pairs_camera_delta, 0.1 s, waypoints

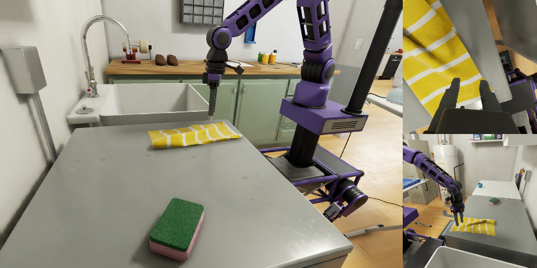R 38 -86 763, -7 90 43, 18 -41 89, 31. Camera 319, 5 -90 -44

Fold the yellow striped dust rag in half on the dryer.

position x=-36 y=+7 z=-19 rotation rx=-0.2 ry=-16.5 rz=-5.9
